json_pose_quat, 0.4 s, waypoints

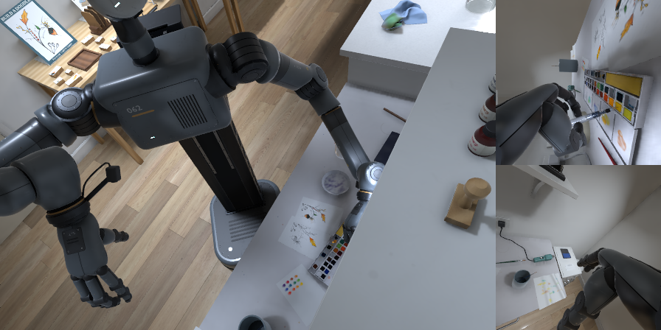R 493 -107 1258, 0 0 -100, 100 0 0, 96, tips 17 -13 122, 29 106 123, 6 107 125, -18 107 121. L 435 424 800, 74 13 -66, -30 94 -15, 1, tips 18 -33 108, 25 -57 109, 6 -44 69, -13 -41 62. Base. Camera 710 230 1796, -56 -9 -82, 17 96 -22
{"right": {"position": [0.493, -0.107, 1.258], "rotation": [0.000, 0.707, 0.707, 0.000], "gripper": 0.096, "thumb": [0.017, -0.013, 0.122], "index": [0.029, 0.106, 0.123], "middle": [0.006, 0.107, 0.125], "ring": [-0.018, 0.107, 0.121]}, "left": {"position": [0.435, 0.424, 0.800], "rotation": [0.412, -0.171, 0.895, -0.004], "gripper": 0.001, "thumb": [0.018, -0.033, 0.108], "index": [0.025, -0.057, 0.109], "middle": [0.006, -0.044, 0.069], "ring": [-0.013, -0.041, 0.062]}, "base": [0.000, 0.000, 0.000]}

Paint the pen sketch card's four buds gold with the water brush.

{"right": {"position": [0.494, -0.107, 1.258]}, "left": {"position": [0.436, 0.427, 0.800], "gripper": 0.000, "thumb": [0.019, -0.036, 0.107], "index": [0.025, -0.055, 0.108], "middle": [0.006, -0.044, 0.070]}}
